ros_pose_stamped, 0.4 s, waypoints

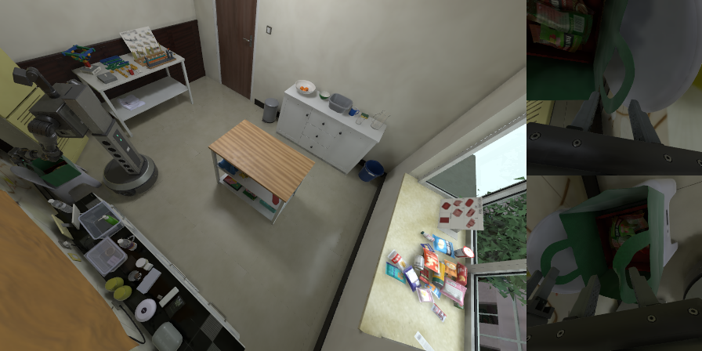R 543 28 573, 31 39 -87, -57 -65 -50, 45. L 671 186 571, 49 -7 -87, 58 76 28, 45. Base. Camera -1332 1347 2180, -15 -54 -83, -99 8 12
right_pose: {position: {x: 0.5430, y: 0.0281, z: 0.5726}, orientation: {x: -0.906, y: 0.334, z: -0.081, w: 0.247}}
right_gripper: {position: 0.0449}
left_pose: {position: {x: 0.6710, y: 0.1863, z: 0.5710}, orientation: {x: 0.339, y: 0.904, z: 0.058, w: 0.252}}
left_gripper: {position: 0.0450}
base: {forward: 0.0000, left: 0.0000, turn_left: 0.000}

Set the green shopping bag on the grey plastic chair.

right_pose: {position: {x: 0.5265, y: 0.0080, z: 0.6376}, orientation: {x: -0.906, y: 0.335, z: -0.079, w: 0.245}}
left_pose: {position: {x: 0.6450, y: 0.1897, z: 0.6362}, orientation: {x: 0.339, y: 0.904, z: 0.058, w: 0.252}}
base: {forward: 0.0005, left: 0.0000, turn_left: 0.000}
